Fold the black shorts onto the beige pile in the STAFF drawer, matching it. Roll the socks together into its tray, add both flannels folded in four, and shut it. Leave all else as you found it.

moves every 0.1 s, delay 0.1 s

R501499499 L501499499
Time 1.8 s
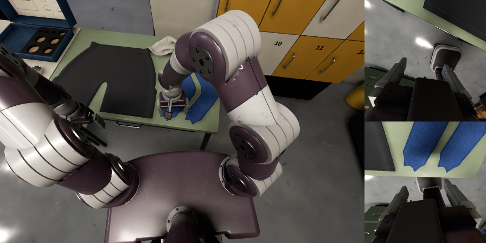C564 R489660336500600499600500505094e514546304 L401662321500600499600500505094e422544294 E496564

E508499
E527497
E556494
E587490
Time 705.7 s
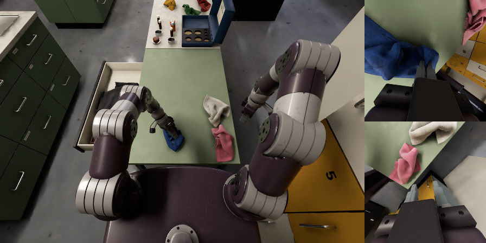C560 R576677355500600500565500576041e564561319 L488718347548577458558436450007e456613338 E500560

hold
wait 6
L502498498500500499513
L503497497501500500517
L499497499503500503500
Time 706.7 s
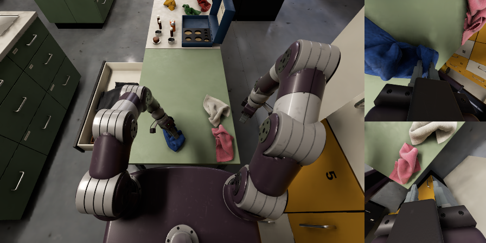C560 R576677355500600500565500576041e564561319 L489718346549577458558436450024e457612338 E500560

L494497503505500506500
L490495507507500509500
L487491509509500511506
L487483509511500513500
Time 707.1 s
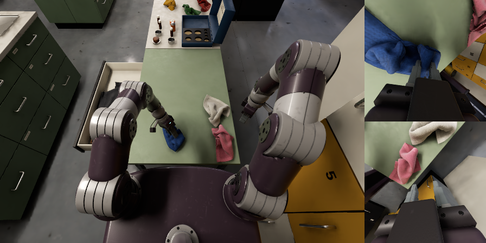C560 R576677355500600500565500576041e564561319 L486716349540585466564447445030e458607337 E500560

L487476507511500514507
L482476504510502512500
L475480503510505510506
L471482502509506510500
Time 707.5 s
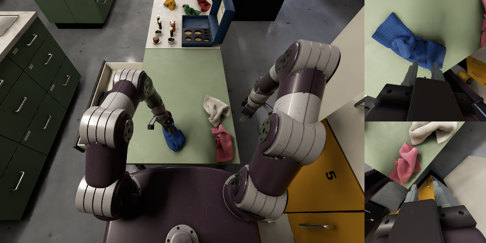C560 R576677355500600500565500576041e564561319 L479707352523595480571470436043e460591333 E500560

L470482502509506510507
L470482501509506509500
L472483501508505509500
L483489500505504506500
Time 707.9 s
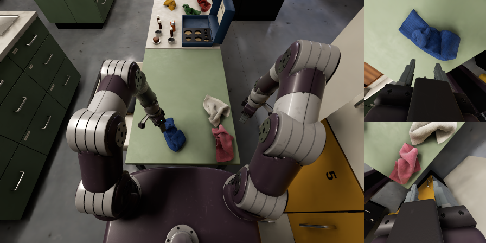C560 R576677355500600500565500576041e564561319 L466700354509599493567489427050e458579329 E500560

L494496500
hold
hold
hold
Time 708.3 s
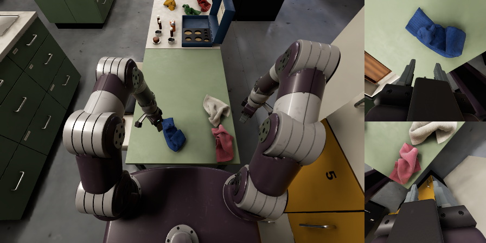C560 R576677355500600500565500576041e564561319 L463698354506600496565493425050e457576328 E500560

hold
L499499497
L499499497
hold
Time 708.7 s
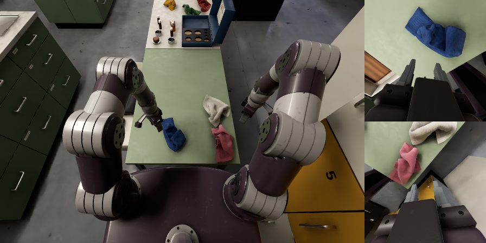C560 R576677355500600500565500576041e564561319 L463698354506600496565493425050e457576328 E500560

hold
L513504493502497503500
L526510486505495506500
L530512483506494507500
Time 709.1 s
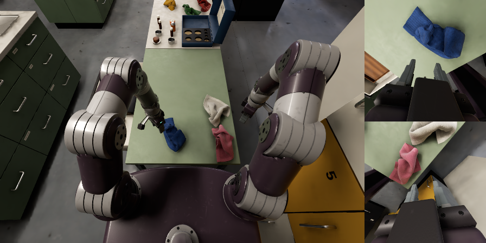C560 R576677355500600500565500576041e564561319 L467699352502600498568497427050e460576327 E500560

L531511484506494506497
L531511484506494506500
L530511484506494506500
L529511483506494505500
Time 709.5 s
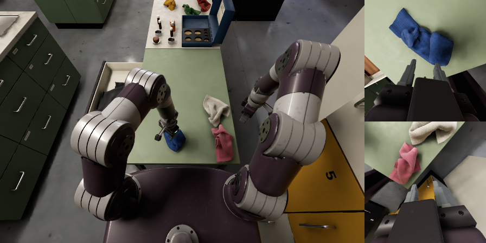C560 R576677355500600500565500576041e564561319 L481705345492599507573511433047e474580321 E500560

L528510484505494505500
L518511490503496503500
L507513496
L503513499
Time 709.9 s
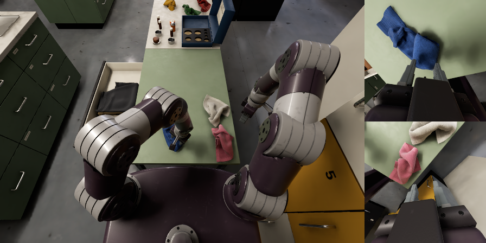C560 R576677355500600500565500576041e563561319 L490710340484598513576520439047e484588312 E500560

L502513498
L502512497
L503512498
L503512498
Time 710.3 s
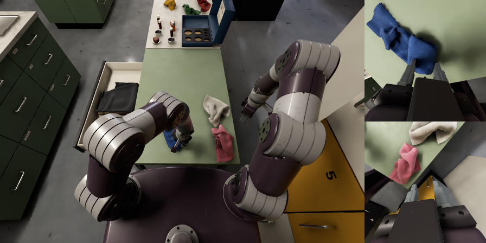C560 R576677355500600500565500576041e564561319 L492716339485598512576520439047e486593312 E500560

L502513498
L502513499
L502512499500500499493
L500507499500500500500
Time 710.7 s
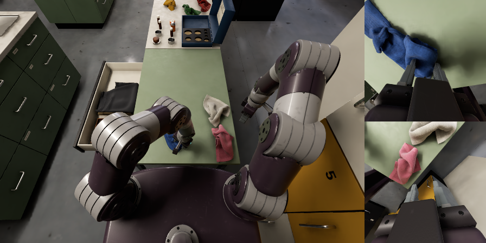C560 R576677355500600500565500576041e564561319 L493722339485598512576520439047e487599312 E500560

L498503500501500500493
L496502501
L495502502500500500492
L495503502
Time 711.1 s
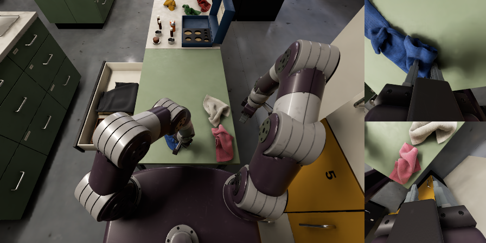C560 R576677355500600500565500576041e564561319 L493723340484598513577520439027e487601313 E500560

L495503502499500500493
L495503502
L495503501500500500490
L496503500500500500490
